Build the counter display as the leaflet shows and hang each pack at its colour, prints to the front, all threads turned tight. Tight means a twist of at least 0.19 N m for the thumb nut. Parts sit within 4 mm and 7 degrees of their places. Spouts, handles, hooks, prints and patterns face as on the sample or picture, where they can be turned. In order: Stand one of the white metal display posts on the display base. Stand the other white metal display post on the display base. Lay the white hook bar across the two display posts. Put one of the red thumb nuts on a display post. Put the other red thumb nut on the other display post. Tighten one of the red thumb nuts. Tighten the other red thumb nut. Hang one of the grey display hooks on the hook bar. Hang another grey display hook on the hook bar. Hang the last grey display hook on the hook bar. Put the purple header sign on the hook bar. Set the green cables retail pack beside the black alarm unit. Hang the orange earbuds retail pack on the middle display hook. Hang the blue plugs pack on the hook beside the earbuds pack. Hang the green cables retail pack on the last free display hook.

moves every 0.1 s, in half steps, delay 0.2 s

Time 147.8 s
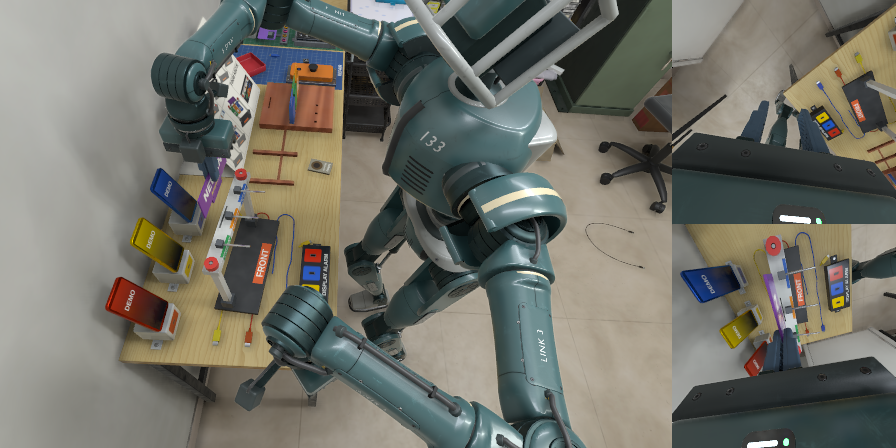C558 R449653366500600500599500489001e473602437 L496657281501600499442501582042e561619248

R500542500
R498520501500500500500
R500506500
hold
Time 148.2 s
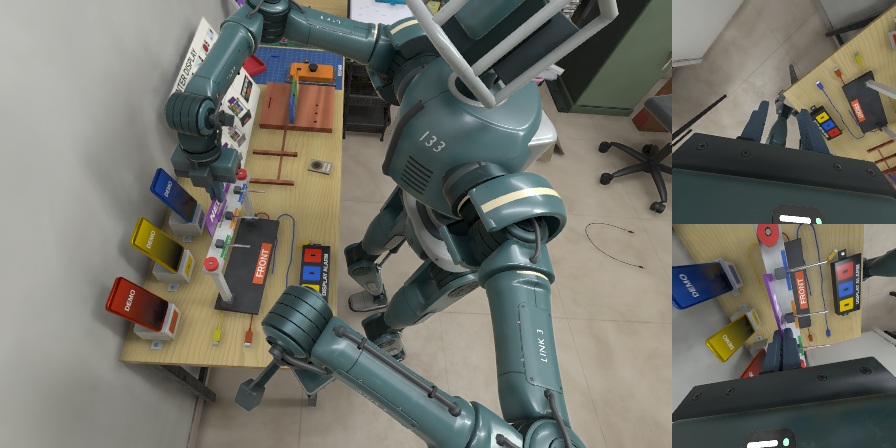C558 R449665366500600499599500489001e471607438 L496657281501600500442501582042e561619248

hold
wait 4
R498506501
R496510501
R496516501
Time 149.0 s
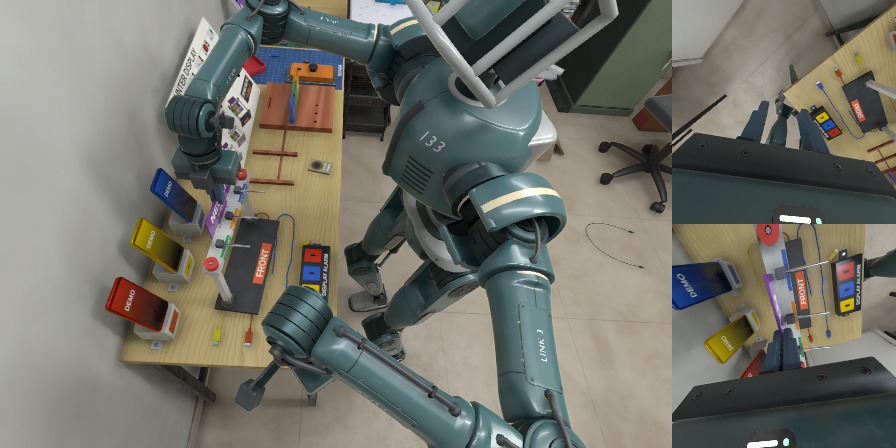C558 R449666366500600500599500489001e471607438 L496657281501600500442501582042e561619248

R497516500501500502500
R499516498
R500516500
R500518500
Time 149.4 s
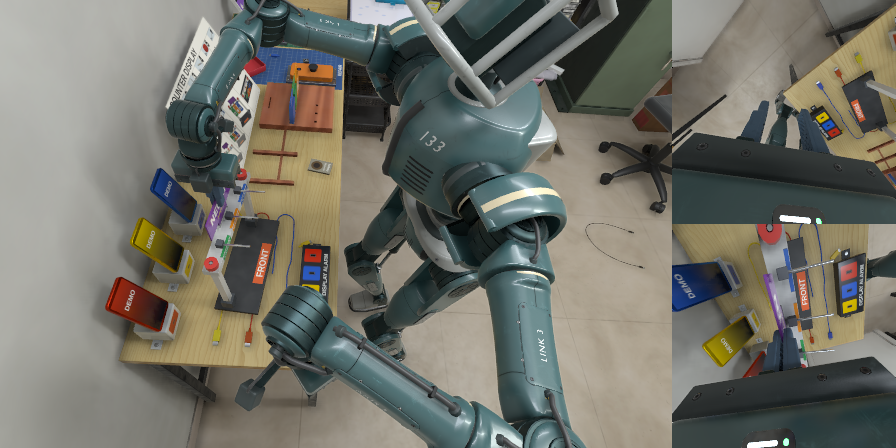C558 R448669366500600500599500489001e471608437 L496657281501600499442501582042e561619248

R498518501
R500514500
hold
R500504500
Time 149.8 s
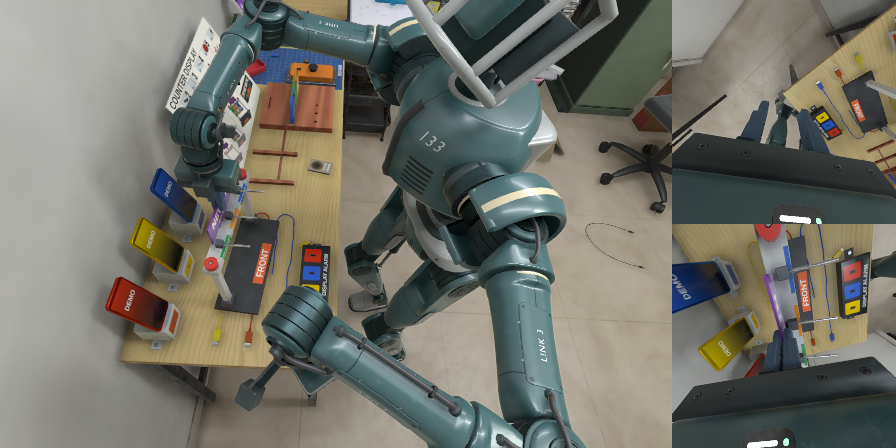C558 R448673366500600500599500489001e471610437 L496657281501600500442501582042e561619248

hold
hold
R498504501500500500518
hold
hold
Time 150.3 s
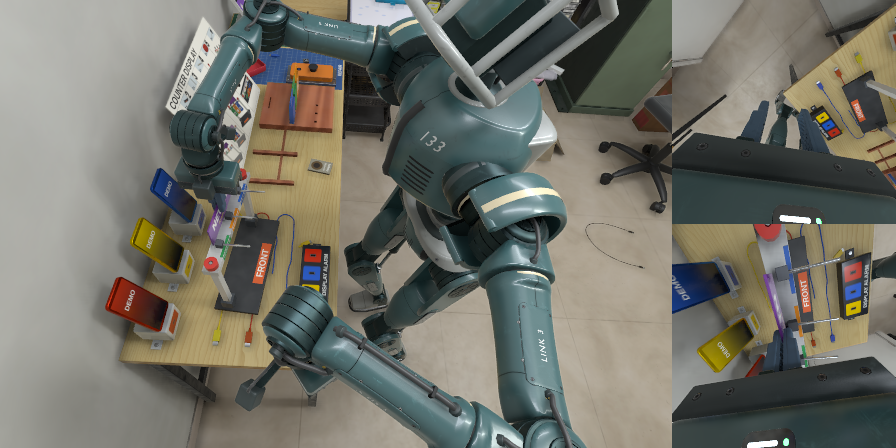C558 R448673366500600501599501489003e471610437 L496657281501600500442501582042e561619248

hold
R502490499
R502474499
R501452502
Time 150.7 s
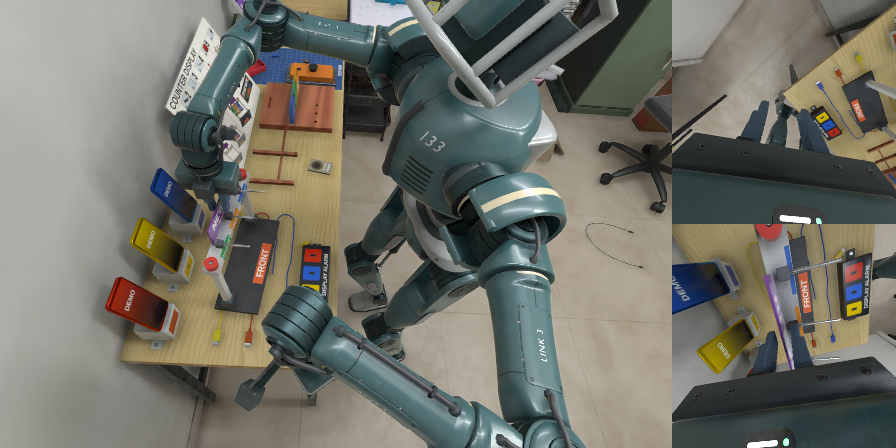C558 R448673366500600501599501489019e471610437 L496657281501600500442501582042e561619248

R501428504
R502428516e509464515
R506454531e509472531
R511488553e508488552
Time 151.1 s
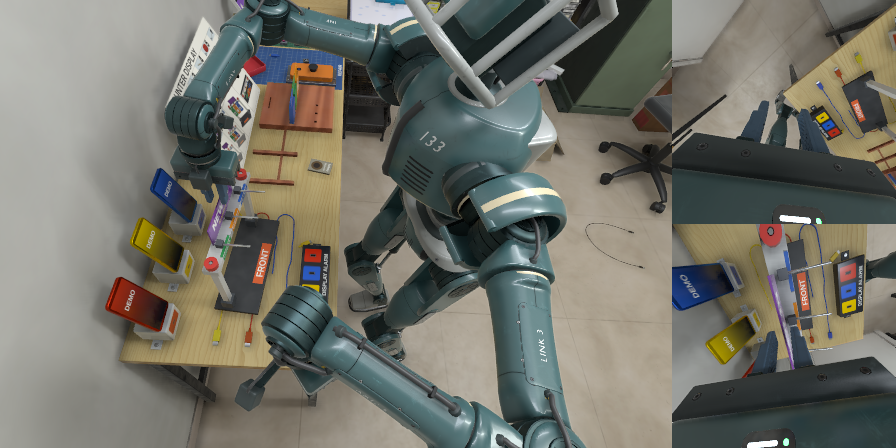C558 R448661367499600500599501489019e472604439 L496657281501600500442501582042e561618248

R514512573
R517526593499498498508
R520532606
R521534615
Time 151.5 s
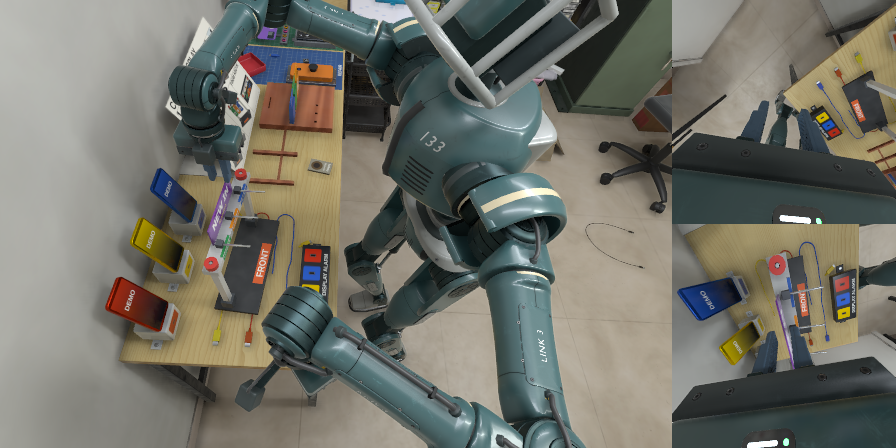C558 R450659377499600501599501489019e473603448 L496657281501600500442501582042e561619248

R522534620500498500500
R522536620e554524608
R521536618502498499500e559522596
R521534618
